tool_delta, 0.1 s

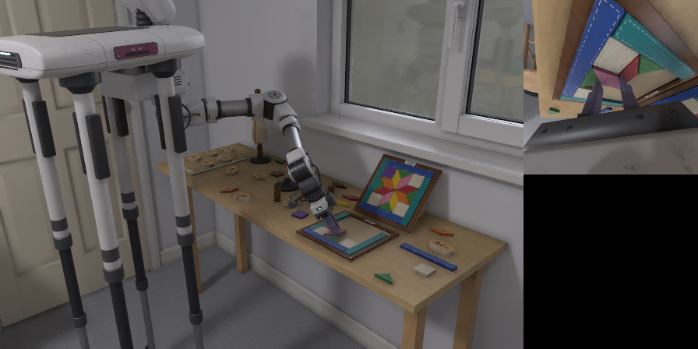R 207 708 1321, 48 88 -7, 12 1 99, 30. Base. Camera 741, -1 36 93, 100 4 0

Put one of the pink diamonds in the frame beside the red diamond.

R500500500500500500515 B500500500
